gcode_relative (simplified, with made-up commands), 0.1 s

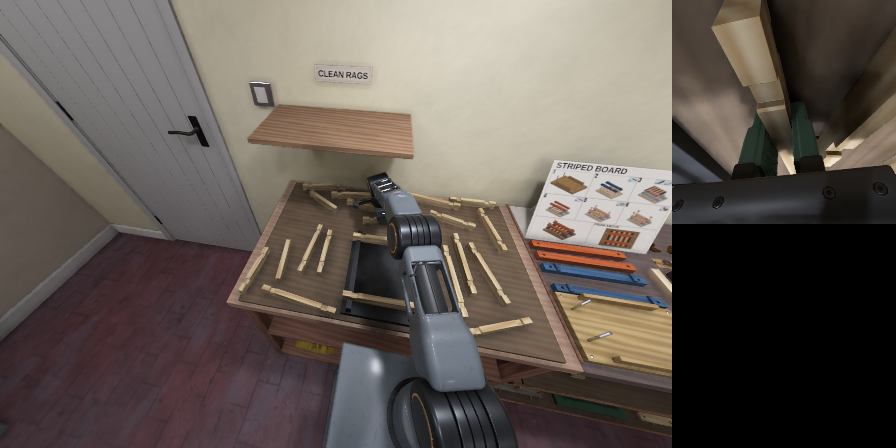R 676 113 833, 5 -25 -97, 98 17 0, 16. Base. Camera 17 182 1506, 66 13 -74, 20 -98 0

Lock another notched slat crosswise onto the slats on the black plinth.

G91 G1 X-0.2 Y0.1 Z6.9 A-0.4 B-0.8 C1.3 S0.2
